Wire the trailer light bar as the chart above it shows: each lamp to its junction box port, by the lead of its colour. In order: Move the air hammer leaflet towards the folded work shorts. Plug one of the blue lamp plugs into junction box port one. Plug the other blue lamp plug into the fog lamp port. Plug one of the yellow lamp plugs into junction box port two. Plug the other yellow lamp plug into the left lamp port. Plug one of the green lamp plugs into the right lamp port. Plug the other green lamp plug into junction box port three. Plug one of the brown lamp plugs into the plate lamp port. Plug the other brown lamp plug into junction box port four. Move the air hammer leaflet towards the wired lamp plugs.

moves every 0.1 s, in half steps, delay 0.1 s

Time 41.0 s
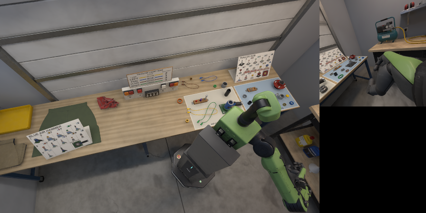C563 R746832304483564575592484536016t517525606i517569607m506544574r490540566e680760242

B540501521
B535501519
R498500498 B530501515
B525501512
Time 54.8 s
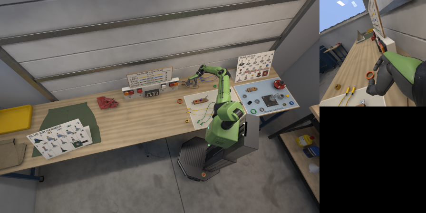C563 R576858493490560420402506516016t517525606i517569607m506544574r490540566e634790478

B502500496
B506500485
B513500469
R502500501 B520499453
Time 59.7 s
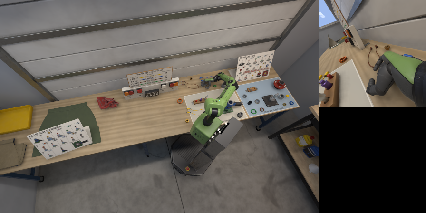C563 R618890512457559432418506557016t517525606i517569607m506544574r490540566e664822473

hold
hold
R504496520501510494500
R506492544500520490500
R509490563501526486500
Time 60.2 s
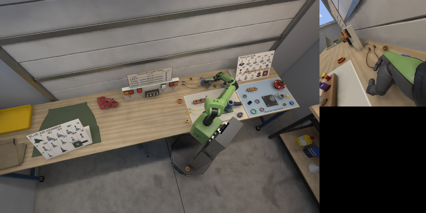C563 R619889515455561434421508561016t517525606i517569607m506544574r490540566e664822473

R513490573503532481500
R517488582504536479500
R517488584506538479500
R518490580508536478500
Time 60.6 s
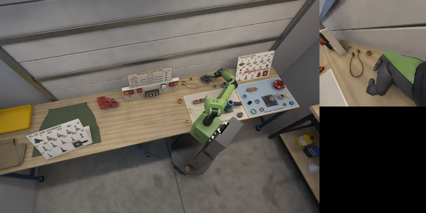C563 R621887531450568447439516578016t517525606i517569607m506544574r490540566e661819475

R517492574511532480500
R516494564511526482500
R514494554511522484500
R512494545510516488500
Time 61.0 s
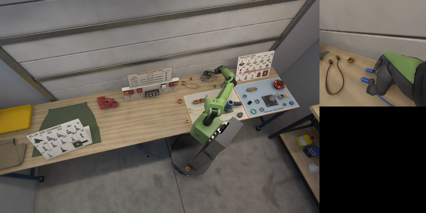C563 R625886545450577461458517589016t517525606i517569607m506544574r490540566e658815477

R508496535508514490500
R505498519
R499500506502502498500
hold
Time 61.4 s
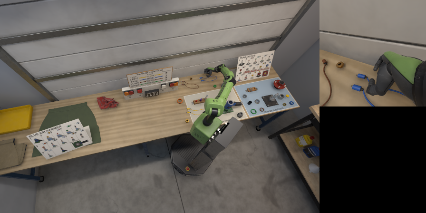C563 R627886552452583471468515594016t517525606i517569607m506544574r490540566e656813479

R498500500
hold
R502500500
hold
hold
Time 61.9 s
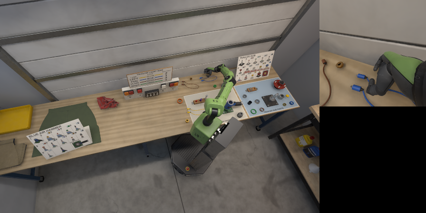C563 R626886553452583471468515594016t517525606i517569607m506544574r490540566e656813479

R484494499493498495500
R467492496486498490500
R454498494485496486500
R452510492489496486500
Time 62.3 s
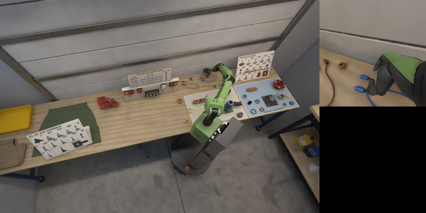C563 R622885552456583465468522592016t517525606i517569607m506544574r490540566e652811481

R465520496501496492500
R481526497512498500500
R495526497517500505500
R500522498519500507500
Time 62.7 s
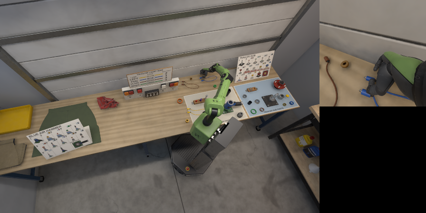C563 R616889551461585465467523591016t517525606i517569607m506544574r490540566e648809483

R500518500518500507500
R498514500517500505500
R498512500513500504500
R498510500515500505500
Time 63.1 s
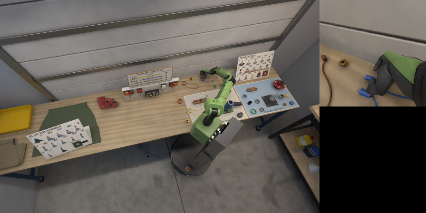C563 R616893551457587477466508594016t517525606i517569607m506544574r490540566e654812479

R497508507528500511500
R496508513544500517500
R496510513544500517500
R495516509535500514500
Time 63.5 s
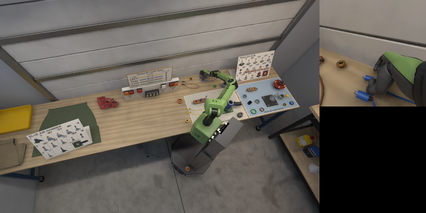C563 R615894554451587493466488593016t518526606i517569607m506544574r490540566e663820474

R495514507526500510500
R494514503518500507500t500504500i501496500
R496518503511500504500t499505500
Ri501495500
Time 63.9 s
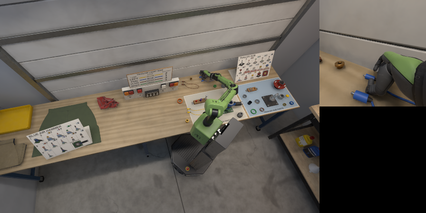C563 R615895556445583510467468589016t519525607i517568607m506544574r490540566e667832469

Ri500495500
Ri500495500
Rt497505499i500495500
R496518503t497505499i500495500
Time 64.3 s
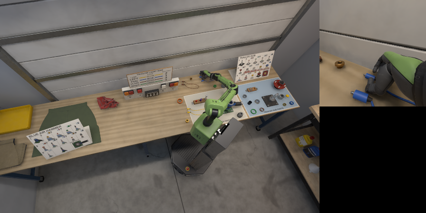C563 R615895556445583510467467588011t521527607i518561608m506544574r490540566e667832469

Rt497505499i500495500
Rt497505500i501495500
Rt497505500i501495500
R500516502t497505500i501495500
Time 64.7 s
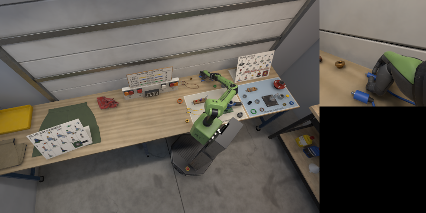C563 R614895556445583510467467588005t521530606i519556608m506543574r490540566e667832469

Rt497502499i500498498r500500499
Rt497504497i501495496m500500498r500500497
R500514502t497506496i501493495m500500497
Rt497506497m500500497r500500497
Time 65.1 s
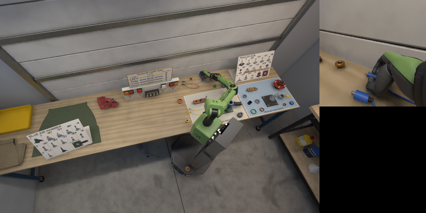C563 R614895556445583511467467588004t521532607i519557609m506544573r490540564e667833468

Rm500500497r500500497
Rm500500497
Rm500500497r500500497
hold
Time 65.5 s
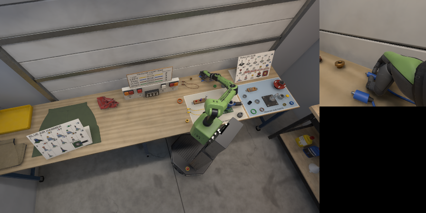C563 R614895556445583511467466588003t522532607i518557609m506544570r490540561e667833468

Rt497504498i501494497m500500498
Rt499501499i500498499m500500501r500500501
Rt500499500i500501500
Rt500497501i500502500
Rt499496500i499504500
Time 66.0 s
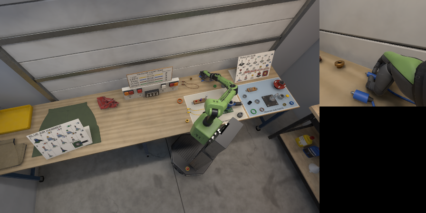C563 R614895556445583511467466588003t522532607i518557609m506544568r490540560e667833468

R498512498t499494502i499505500
Rt496489501i499510499m500500502r500500503
Rt495487502m500499503r500500504
Rt493485502m500500504r500500504
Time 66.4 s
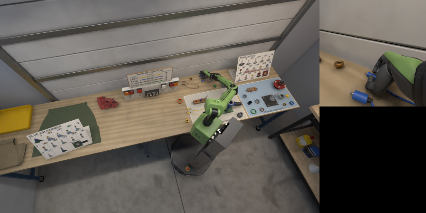C563 R614895556445583511467466588007t523532606i517564609m506544569r490540561e667833468

R502518498t492485501m500500503
R503518495500500502500t491485501
R510514488496492501500t491485501m500500501r500500501
R515506481492484501500t491486500
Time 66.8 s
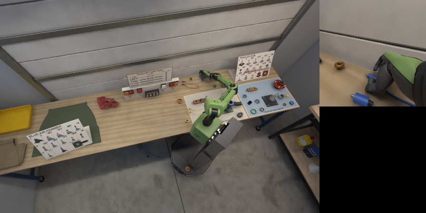C563 R614895556445583511467467588014t520527605i517569608m506543573r490540565e667832469

R519494480489482504500t493487500
R519478482483486509500
R525464493478496516500t496496499
R531458505477506518500t504506500
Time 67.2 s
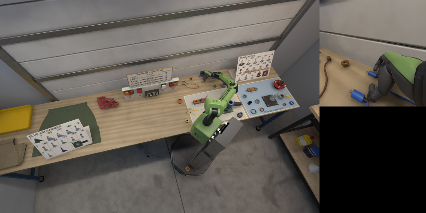C563 R617893552443582497458474587028t512513607i517569608m506543574r490540566e666828470

R539470511482512513500t506511499
R539486515489514504500t506511499
R526498510494510501500
hold
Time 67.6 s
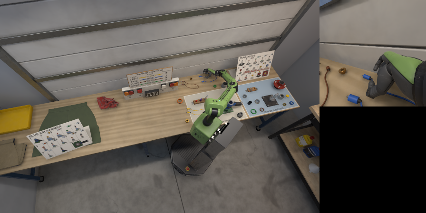C563 R624886554435576491466482593019t516522607i517569608m506543574r490540566e666827471

R502500500
hold
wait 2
R498500498
R498500498498500498500
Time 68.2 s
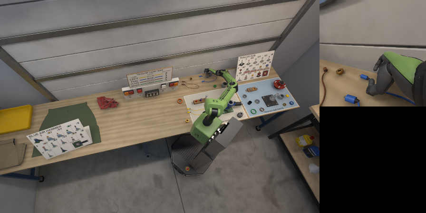C563 R626886554435575491468483593017t517525606i517569608m506543574r490540566e666827471

R492498499493502495500
R484498501486504490500
R478498502481504487500
R476498502481506485500
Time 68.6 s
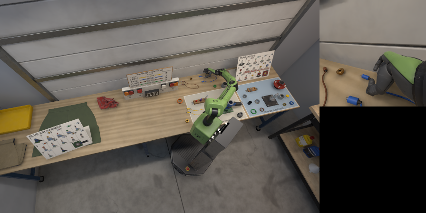C563 R623886554438577487469491595017t517525606i517569608m506543574r490540566e665824472

R476502502479508485500
R478506502479508483500
R480508502479508483500
R482508501479510485500
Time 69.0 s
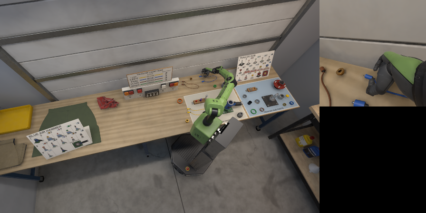C563 R620887554445581479473507596017t517525606i517569608m506543574r490540566e659815477

R486512502479512485500
R490516502483512485500
R490520502492508489500
R492522499503506495500
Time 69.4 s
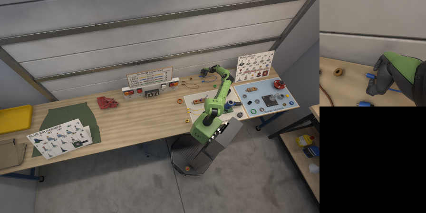C563 R616890554452583471484524596017t517525606i517569608m506543574r490540566e650810482

R498522498512502500500
R500520500518500501500
R500516500521500502500
R498514498519500505500
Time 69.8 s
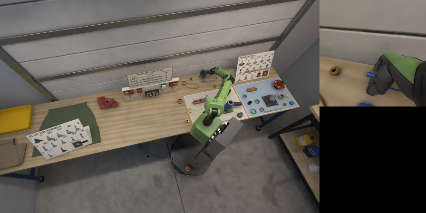C563 R616895555452586480485515598017t517525606i517569608m506543574r490540566e652811481

R500510498517500503500
R500508500514500501500
R500506500513500502500
R498506498511500502500
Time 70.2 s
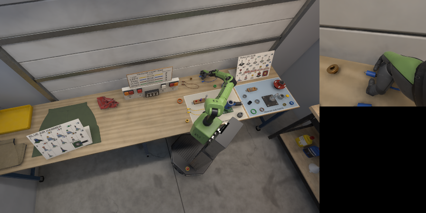C563 R616897555451586489485504599017t517525606i517569608m506543574r490540566e657814478

hold
Rt500498500i500499500
Rt499500500i500497499m500500499r500500499
Rt500502499i501494498m500500497r500500497
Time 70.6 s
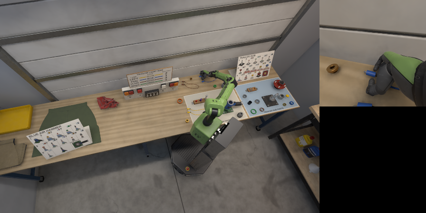C563 R615897555450586493485499599016t517525606i517569608m506543574r490540566e659816476

Rt500505499i501493498m500500497
Rt500505499i501494498m500500497r500500497
Rt500505499i500496499m500500497r500500497
R500500500t500504500i500497500m500500497
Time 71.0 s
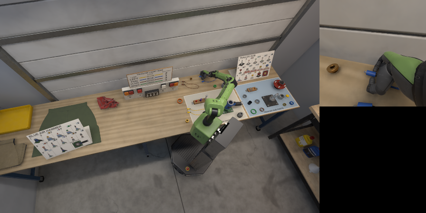C563 R615898555450586493485500599008t517529605i518561605m506543570r490540562e659816476

Rt500504500i500497500m500500497r500500497
Rm500500497r500501497
Rt500501500i500499500m500500499r500500499
Rt500497502i499503501m500500503r500500503
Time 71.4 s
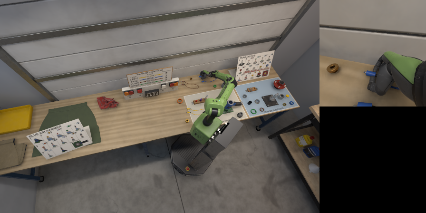C563 R615897555450586493485500599004t517532605i518559606m506543567r490541559e660816476

Rt500494501i499508502m500500506r500499506
R500500500t500494501i499509501m500500506r500499506
Rt499493502m500500505r500500504
Rt499495501
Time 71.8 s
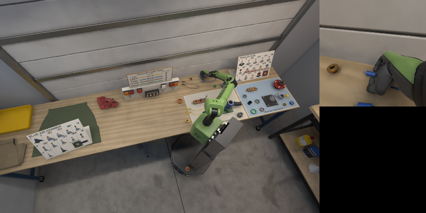C563 R615897555450586493485500599013t518528606i517567607m506543572r490540565e659816476

Rt499495501
hold
R500494500499498504500m500501501
R502482502497496509500t499498501
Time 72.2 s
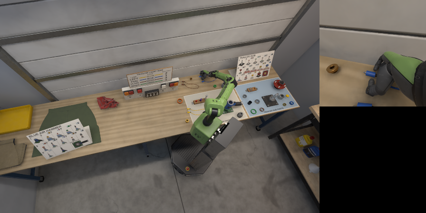C563 R615897555450586492485500599018t517524606i517569607m506543574r490540566e659816476

R505468503496492513500t500501500
R507460503494490513500t500502500
R515460503494490513500
R527466503495492509500
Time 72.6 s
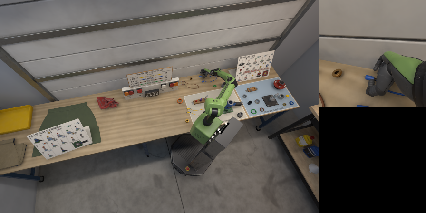C563 R616890556443581487479502598018t517524607i517569607m506544575r490540566e660817476

R537476504497498507500
R543486504498502502500
R535496502
R516500501
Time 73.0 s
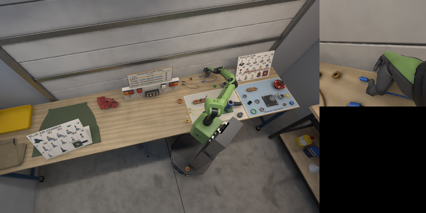C563 R623886556440579484478502597017t517524607i517569607m506544575r490540566e661817475

hold
hold
hold
hold
R488500500493500495500
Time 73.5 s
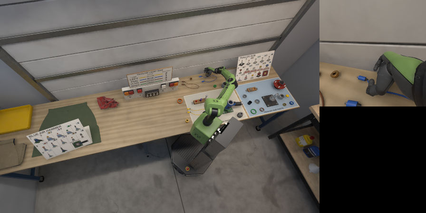C563 R625886556441579485478503598017t517524607i517569607m506544575r490540566e661818475

R475500496484500489500
R465502496479500485500
R460508495481500483500
R464520494482502479500
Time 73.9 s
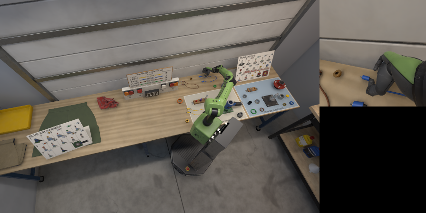C563 R620887555447581476479515597017t517524607i517569607m506544575r490540566e656813478

R473528495486502478500
R483530497498502486500
R492526499512502498500
R498520500521500502500
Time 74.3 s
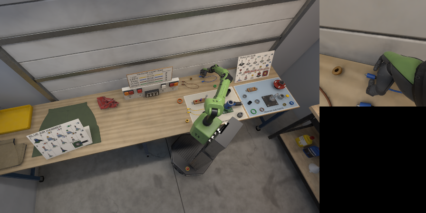C563 R616892554456585471482524595017t517524607i517569607m506544575r490540566e647809483

R500516498523500504500
R500514498521500504500
R500512498519500505500
R500510500517500503500
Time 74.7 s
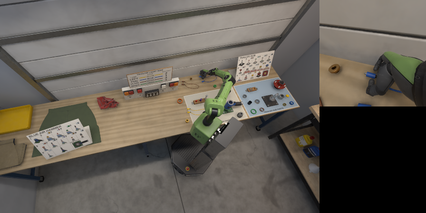C563 R615896555454587485482507598017t517524607i517569607m506544575r490540566e654812480

R498506498514500501500
R498504498511500502500
R498504498509500503500
hold
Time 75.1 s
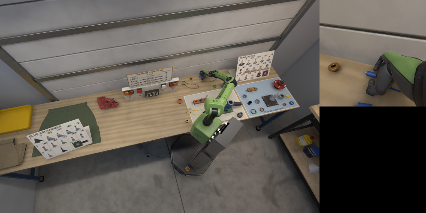C563 R615897555452588493482498598017t517524607i517569607m506544575r490540566e659815477

Rt500501500
hold
Rt500505500i500495500
hold
hold
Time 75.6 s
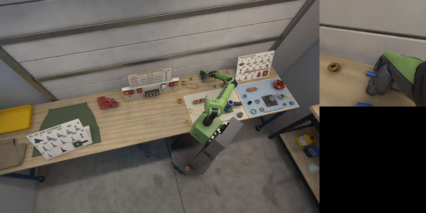C563 R615897555452588494482496598016t518525606i517568607m506544575r490540566e660817476

Rt499503500i500495500
hold
Rt499502500i500495500
Rt499503500i500495500
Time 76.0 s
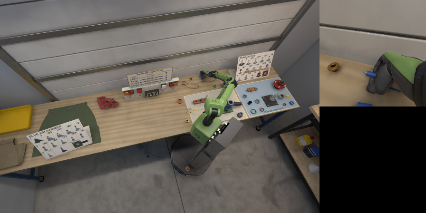C563 R615897555452588494482496598009t518529606i518562608m506544575r490540566e660817476

Ri500495500
Rt500504500i501495500
Rt499500500i500499499m500500499
Rt500503499i501497498m500500498r500500498
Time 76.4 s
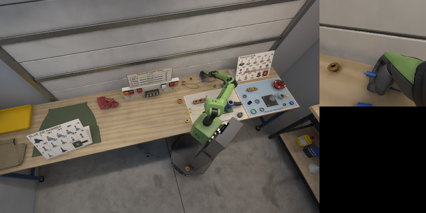C563 R615897555452588495482496598005t518531606i518558608m506544575r490540566e660817476

Rt500505497i501495496m500500497r500500497
Rt500505498m500500497
Ri501494497m500500497r500500497
Rt499501500i500495499m500500497r500500497
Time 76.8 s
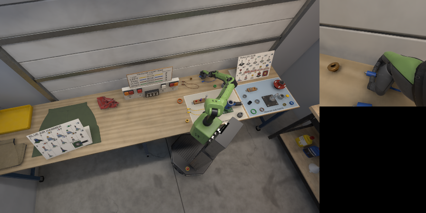C563 R615897555452587494482496598003t518533605i518558608m507544572r490540563e660817476

Ri500496499m500500497
Rm500500497r500501498
R502498500496500499500t500504498i502492496m500500497
R504494501487500498500t500509495i502488493r500501498
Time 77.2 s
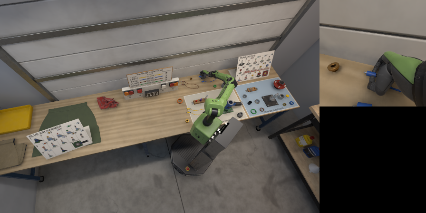C563 R615897555452587494482496598003t518533606i518558608m507544568r490541560e660817476

R504486501479498496500t501511495i503487493m500500498r500501498
R502478502473498495500t500507497i502491495m500500497r500501498
R498466500469498495500t500508496i501490494r500501498
R496454501469496497500t501507496i498491495m500501498r500501498
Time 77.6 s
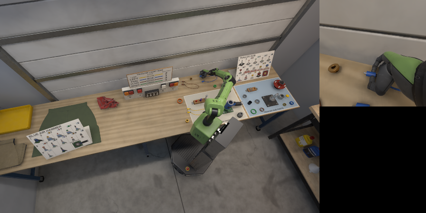C563 R616896555454587485481507598003t518533606i521557608m507544566r490542558e654812480

R497434496472494505500
R498414490478492516500
R500400486485490529500t501508495i502491495
R502394479491488538500t501510494i502489494
